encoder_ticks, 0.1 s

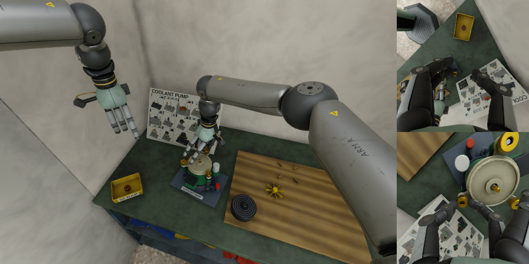R joints 91 4 -110 57 -73 11 16, 632 -46 1029, 0 1 -100, -62 78 1, 18, tips 0 -18 145, 23 102 129, 0 17 147, -23 102 129. L joints 125 32 -127 88 -74 30 -9, 588 251 1225, 0 0 -100, 87 49 0, 35, tips 0 27 145, 23 -26 146, 0 -26 146, -23 -103 129. Torso joints 901. Base. Head -1 45. Camera 138 0 1630, 70 -1 -71, -2 -100 0
3083,2097,799,2698,1216,2179,2229,18,0,-18,145,23,102,129,0,17,147,-23,102,129,3471,2407,607,3054,1202,2387,1942,35,0,27,145,23,-26,146,0,-26,146,-23,-103,129,901,0,0,2048,2036,2561

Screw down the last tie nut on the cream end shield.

3081,2092,802,2688,1205,2179,2518,15,0,-18,146,23,103,129,0,15,147,-23,102,129,3475,2405,608,3051,1197,2391,1939,35,0,27,145,23,-26,146,0,-26,146,-23,-103,129,897,0,0,2048,2036,2561
